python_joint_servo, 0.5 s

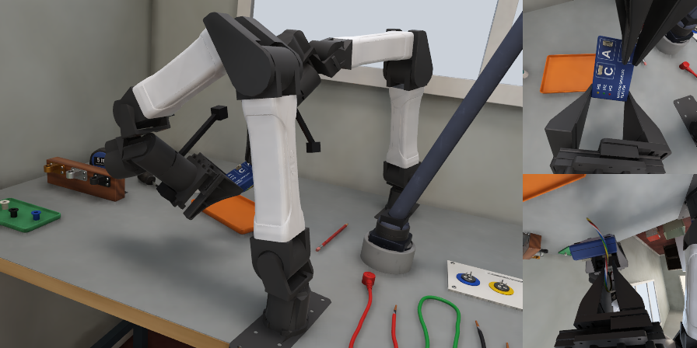R joints 67 13 86 34 91 -5, 254 136 181, 30 66 -69, -94 34 -7, 9. L joints -2 12 114 77 42 50, 283 159 127, -25 -75 -62, -91 40 -13, 55. Camera -173 797 409, 49 -81 -31, -83 -55 10
right.servo_j([1.165, 0.230, 1.505, 0.600, 1.583, -0.091])
right.gripper.move(0.009)
left.servo_j([-0.034, 0.216, 1.988, 1.350, 0.741, 0.874])
left.gripper.move(0.055)

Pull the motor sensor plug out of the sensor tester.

right.servo_j([1.170, 0.239, 1.382, 0.698, 1.583, -0.089])
right.gripper.move(0.006)
left.gripper.move(0.045)
